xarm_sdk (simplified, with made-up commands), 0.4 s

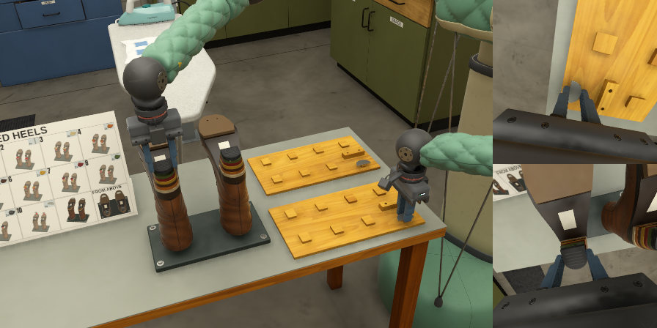R 1019 -205 279, 0 0 -100, -95 32 0, 41. L 507 93 32, 0 0 -100, -35 -94 0, 21. Base. Camera 1377 656 886, -46 -68 -57, -80 60 -7
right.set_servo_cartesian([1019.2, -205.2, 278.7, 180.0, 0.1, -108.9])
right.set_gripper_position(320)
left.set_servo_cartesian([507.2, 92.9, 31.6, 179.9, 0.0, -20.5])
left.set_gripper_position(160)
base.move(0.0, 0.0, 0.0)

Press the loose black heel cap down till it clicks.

right.set_servo_cartesian([1018.6, -206.0, 316.9, 179.9, 0.1, -108.9])
right.set_gripper_position(232)
left.set_servo_cartesian([507.1, 92.8, 31.8, 179.9, 0.0, -20.5])
left.set_gripper_position(81)
